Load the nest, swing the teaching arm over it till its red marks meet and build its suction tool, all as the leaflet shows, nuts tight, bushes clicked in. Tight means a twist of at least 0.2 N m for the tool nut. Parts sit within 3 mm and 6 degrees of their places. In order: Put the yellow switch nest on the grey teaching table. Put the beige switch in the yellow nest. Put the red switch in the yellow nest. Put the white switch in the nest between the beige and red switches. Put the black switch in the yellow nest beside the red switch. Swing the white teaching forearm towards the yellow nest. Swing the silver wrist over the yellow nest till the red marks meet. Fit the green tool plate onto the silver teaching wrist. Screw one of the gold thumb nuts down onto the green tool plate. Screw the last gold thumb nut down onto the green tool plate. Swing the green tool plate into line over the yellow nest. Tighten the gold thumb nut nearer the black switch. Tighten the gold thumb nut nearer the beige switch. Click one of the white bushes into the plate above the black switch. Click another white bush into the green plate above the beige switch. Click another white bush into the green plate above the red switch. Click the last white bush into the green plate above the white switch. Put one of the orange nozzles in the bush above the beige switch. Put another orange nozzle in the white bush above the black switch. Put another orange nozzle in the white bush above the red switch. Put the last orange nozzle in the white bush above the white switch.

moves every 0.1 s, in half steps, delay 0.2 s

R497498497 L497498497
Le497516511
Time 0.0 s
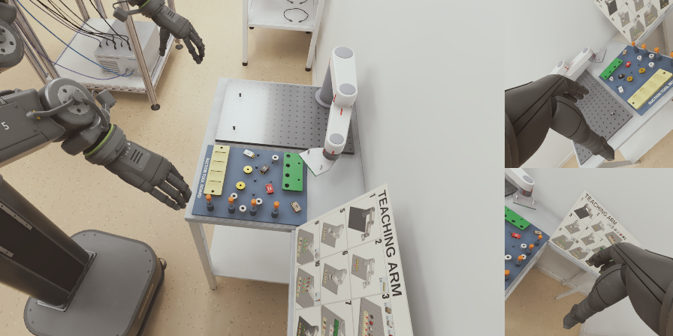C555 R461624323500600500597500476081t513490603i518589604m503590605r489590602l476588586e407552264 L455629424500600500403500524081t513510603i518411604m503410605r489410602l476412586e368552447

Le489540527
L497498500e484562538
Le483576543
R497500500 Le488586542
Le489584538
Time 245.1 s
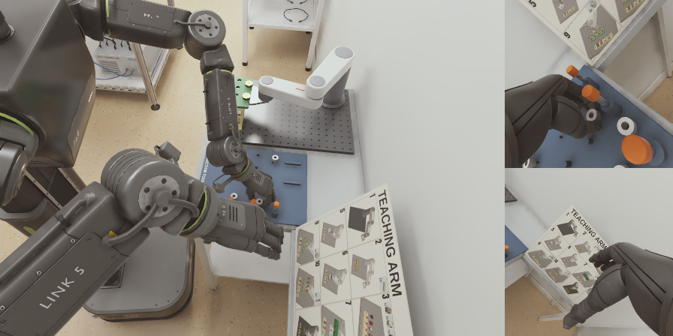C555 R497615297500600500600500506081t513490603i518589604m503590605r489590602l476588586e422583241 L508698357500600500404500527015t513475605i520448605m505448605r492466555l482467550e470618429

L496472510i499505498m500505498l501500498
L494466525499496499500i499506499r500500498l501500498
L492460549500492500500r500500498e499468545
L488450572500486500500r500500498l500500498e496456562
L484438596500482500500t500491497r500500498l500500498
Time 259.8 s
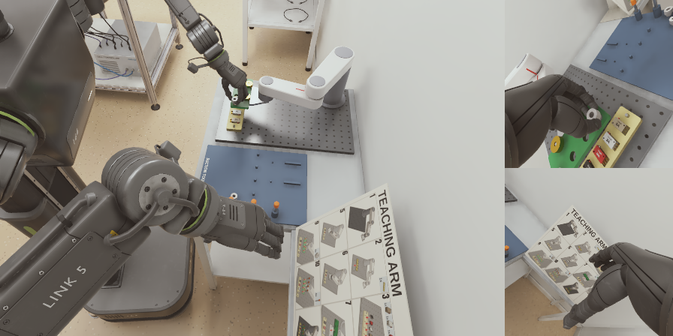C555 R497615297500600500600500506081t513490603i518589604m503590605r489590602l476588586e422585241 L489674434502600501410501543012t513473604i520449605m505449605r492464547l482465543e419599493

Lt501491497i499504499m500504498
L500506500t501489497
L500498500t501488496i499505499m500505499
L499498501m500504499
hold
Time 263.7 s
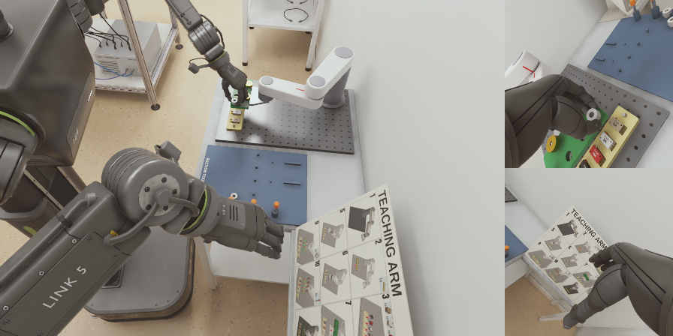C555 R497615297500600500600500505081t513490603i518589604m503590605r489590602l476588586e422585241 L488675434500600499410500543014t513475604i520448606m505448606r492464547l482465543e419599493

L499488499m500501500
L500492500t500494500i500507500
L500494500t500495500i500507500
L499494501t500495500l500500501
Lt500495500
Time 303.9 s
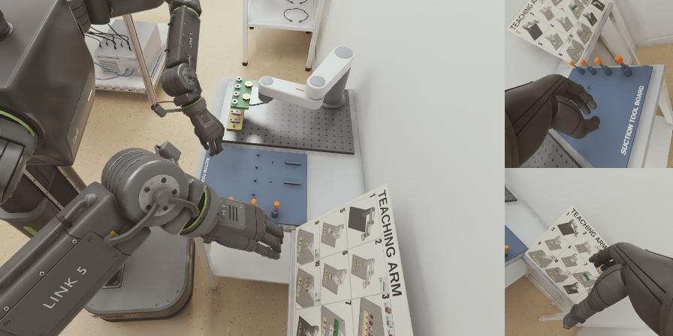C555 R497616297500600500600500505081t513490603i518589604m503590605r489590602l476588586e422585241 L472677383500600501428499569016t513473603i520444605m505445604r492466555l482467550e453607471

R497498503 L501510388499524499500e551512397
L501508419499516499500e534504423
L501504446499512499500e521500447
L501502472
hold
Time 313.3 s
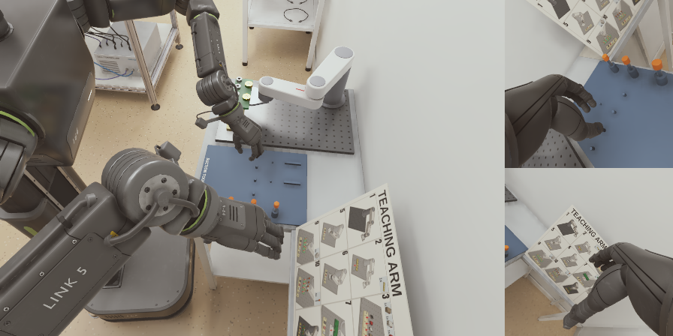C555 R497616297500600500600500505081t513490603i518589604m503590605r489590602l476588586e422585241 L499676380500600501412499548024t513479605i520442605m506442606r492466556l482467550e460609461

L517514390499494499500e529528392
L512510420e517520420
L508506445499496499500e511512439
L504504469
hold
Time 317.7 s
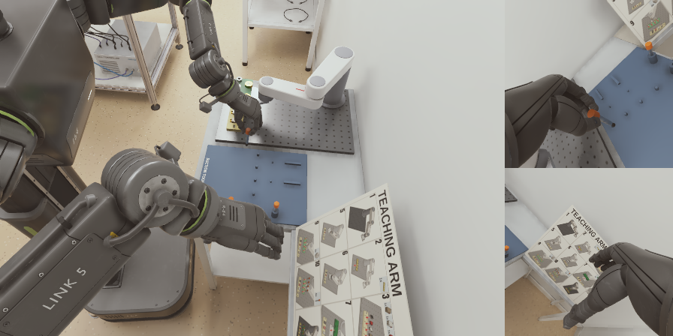C555 R497615297500600500600500506081t513490603i518589604m503590605r489590602l476588586e422585241 L499665399501600500401501514006t513470604i520451605m505453606r491465548l482465543e451604473

L479462664500470500500e372474575
L481462662500472500500e370480563
L479464661500472500500e376482549
L479464655501472501500
L481474642501474501500
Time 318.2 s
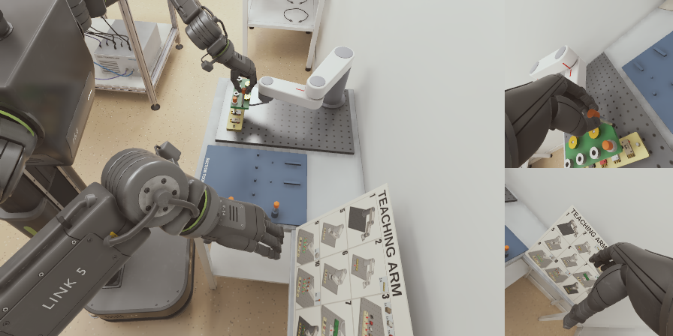C555 R497615297500600500600500506081t513490603i518589604m503590605r489590602l476588586e422585241 L495658428500600500400500496006t513470604i520451605m505453606r491465548l482465543e427599490

L484492620501478501500
L487508587501484499500
R497500500499500501500 L490522551501490499500
L494524522
hold
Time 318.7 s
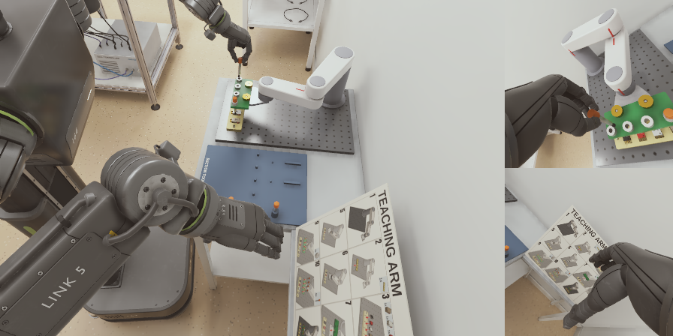C555 R497615297500600500600500506081t513490603i518589604m503590605r489590602l476588586e422585241 L492654456500600500402500479006t513470604i520451605m505453606r491465548l482465543e407598496

hold
R499498499
hold
hold
hold
hold
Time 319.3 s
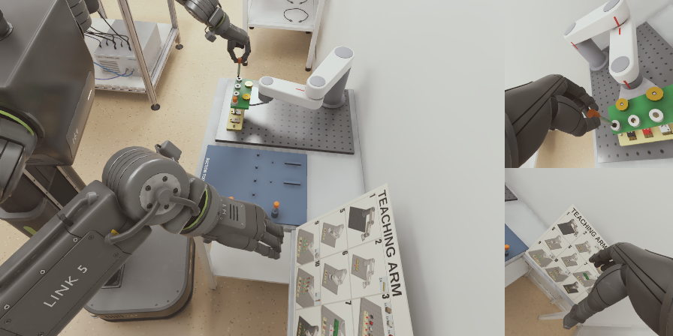C555 R497615297500600499600500506081t513490603i518589604m503590605r489590602l476588586e423584241 L492657461500600500403501476006t513470604i520451605m505453606r491465548l482465543e406598496

hold
R497500497 L499498499
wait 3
L499500499
hold
hold
L500502500
L501506501
L501510501
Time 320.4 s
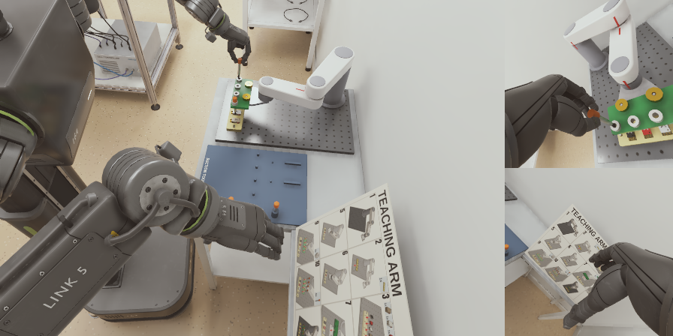C555 R497616297500600499600500506081t513490603i518589604m503590605r489590602l476588586e423585241 L492657461500600500403501476006t513470604i520451605m505453606r491465548l482465543e406598496

L501514501
L499514501
L497512500
hold
hold
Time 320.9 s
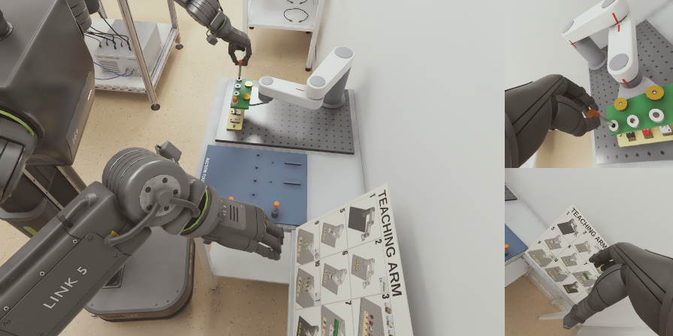C555 R497616297500600499600500506081t513490603i518589604m503590605r489590602l476588586e423585241 L492660461500600500403500476006t513470604i520451605m505453606r491465548l482465543e407599496

hold
hold
L496510498
L493524498
L492540497
L493552498
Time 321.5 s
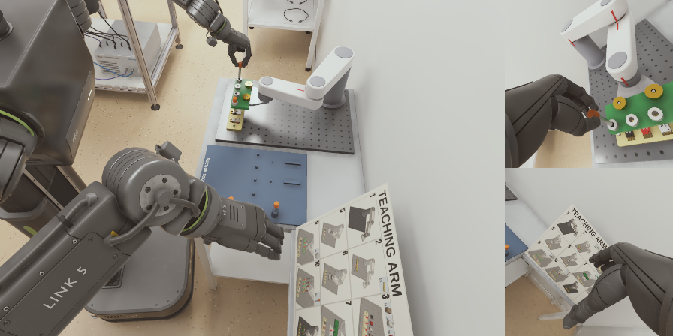C555 R497615297500600499600500506081t513490603i518589604m503590605r489590602l476588586e423585241 L492661461501600500403501476006t513470604i520451605m505453606r491465548l482465543e407599496

L494552500
L494546500
L496532498
L496520498t500493498i499505498m500504498r500499499
L497510500500498500500t500498499i500502499m500502499r500499500
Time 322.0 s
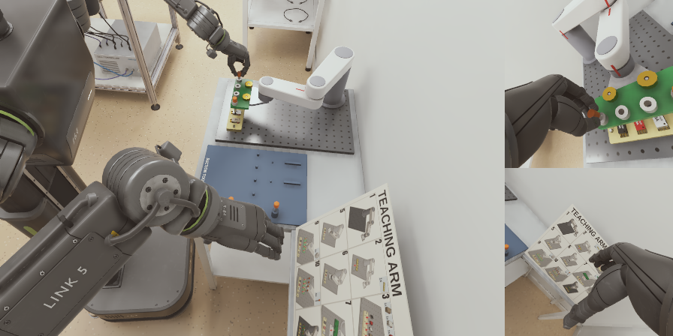C555 R497616297500600499600500506081t513490603i518589604m503590605r489590602l476588586e423585241 L491670461500600500403500476006t513470604i520451605m505453606r491465548l482465543e409601495

L497504500500496500500t500501500i500499500m500499500r500501500
Lt500501500i500498500m500498500r500501500
Lt500501500i500497500m500497500
Lt500502500i500497500m500497500
Lt500505500i500495500m500492500r500500501l500500501
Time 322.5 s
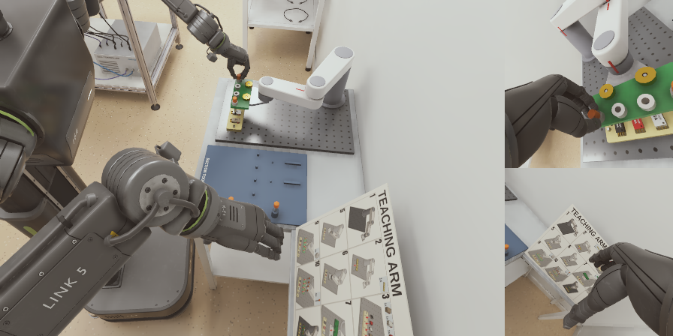C555 R497615297500600499600500506081t513490603i518589604m503590605r489590602l476588586e423585241 L491673461500600500403501474010t513473604i520449605m506452605r491465547l482465543e410601495

Lm500490500r500500503
Li500497500m500490500l500502504
L499496499m500497500r500501505l501503504
R497498500501500499500 L499480499t500502500i500498500l501501504
R497498503 L497462497r500500504l501500503
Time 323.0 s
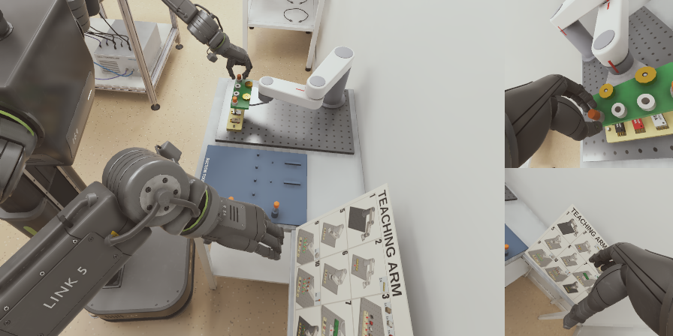C555 R497616297500600499600500506081t513490603i518589604m503590605r489590602l476588586e423585241 L491673461500600500403500474022t513477604i520444605m506441605r492466550l482466545e410602495

L499460484500504500500r500500502l500500502
L497470465499510501500r500500502
L497482436500518500500l500500501
R497500500 L498488411500524500500e543498493
L497488384500532500500e560498487
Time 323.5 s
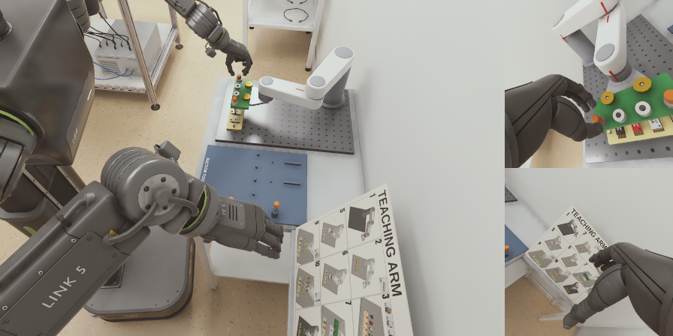C555 R497615297500600500600500506081t513490603i518589604m503590605r489590602l476588586e423585241 L491667457500600500403500477024t512479604i520442605m505442605r492466555l482467549e409601495

R497500500 L496486366500538500500
L495484353500542500500
L495484347500542500500
L495486344499544501500e606506452
L495488344499544501500e610502442
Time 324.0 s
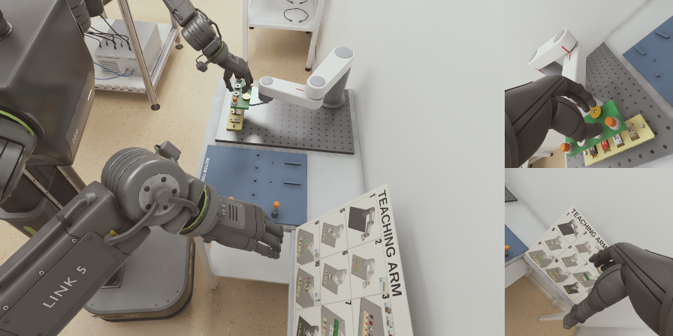C555 R497616297500600500600500505081t513490603i518589604m503590605r489590602l476588586e423585241 L491665433500600501400500501024t512479604i520442605m505442605r492466555l482467550e421601492

L494498346497544500500e609506432
L494512346499544499500e608516422
L494528348499542499500e602524416
L494538348499542499500e599530403
L494544351499542501500
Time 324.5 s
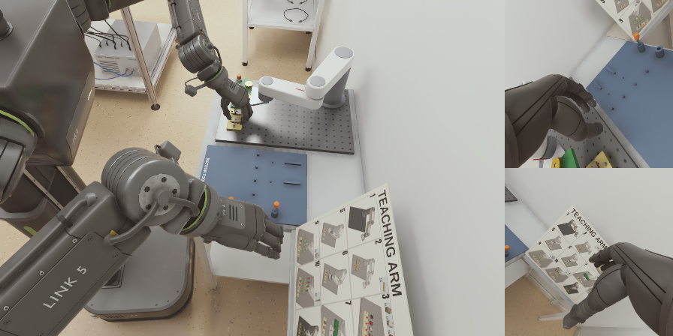C555 R497616297500600500600500506081t513490603i518589604m503590605r489590602l476588586e423585241 L490664405500600501404500527024t512479604i520442605m506442605r492466555l482467550e443602481

L494546351499542501500
L494546354497542500500
L495544358499540499500e559534388
L495540375499536499500e548526396
L495534394499530499500e536520410
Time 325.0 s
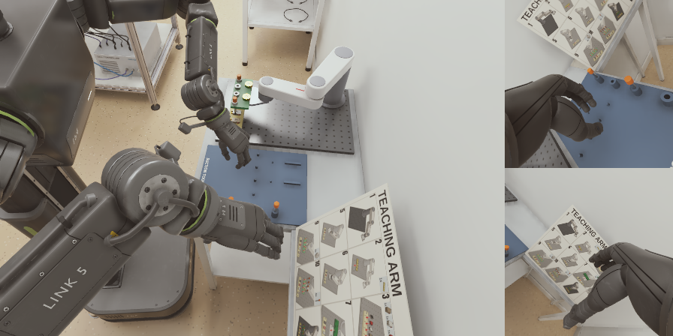C555 R497616297500600500600500505081t513490603i518589604m503590605r489590602l476588586e422585241 L490673374499600501416499554024t512479604i520442605m506442605r492466555l482467550e461609460

L496524421499522499500e523518431
L497516445497516500500e514512454
L496510470
hold
L500502497499502499500
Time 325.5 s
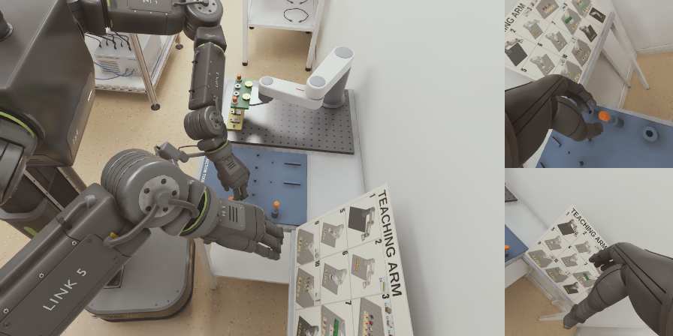C555 R497616297500600500600500506081t513490603i518589604m503590605r489590602l476588586e422585241 L489679354500600501429499570024t512479604i520442605m506442605r492466555l482467550e468613443

hold
L499498501
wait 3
R497498506 L498498504
hold
hold
